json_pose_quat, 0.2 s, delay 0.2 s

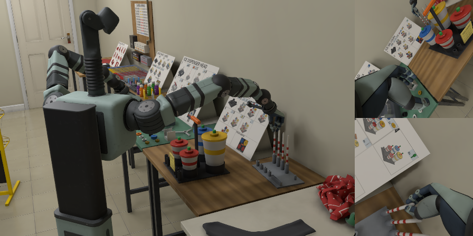R 633 -542 179, 0 1 -100, 86 -51 0, 2, tips 13 31 104, 20 44 105, 6 45 105, -8 35 51. L 534 140 228, 2 1 -100, -64 77 -1, 54, tips 13 -6 104, 18 -72 106, 3 -73 105, -10 -73 102. Base. Camera -1095 -905 813, 85 42 -31, 43 -90 -5
{"right": {"position": [0.633, -0.542, 0.179], "rotation": [0.002, -0.869, -0.494, -0.004], "gripper": 0.002, "thumb": [0.013, 0.031, 0.104], "index": [0.020, 0.044, 0.105], "middle": [0.006, 0.045, 0.105], "ring": [-0.008, 0.035, 0.051]}, "left": {"position": [0.534, 0.140, 0.228], "rotation": [0.013, -0.341, 0.940, 0.000], "gripper": 0.054, "thumb": [0.013, -0.006, 0.104], "index": [0.018, -0.072, 0.106], "middle": [0.003, -0.073, 0.105], "ring": [-0.010, -0.073, 0.102]}, "base": [0.000, 0.000, 0.000]}

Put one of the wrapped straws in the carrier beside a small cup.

{"right": {"position": [0.633, -0.541, 0.225], "gripper": 0.000, "thumb": [0.014, 0.032, 0.104], "index": [0.020, 0.042, 0.105], "middle": [0.005, 0.044, 0.105], "ring": [-0.008, 0.034, 0.053]}, "left": {"index": [0.018, -0.073, 0.106], "ring": [-0.010, -0.072, 0.102]}}
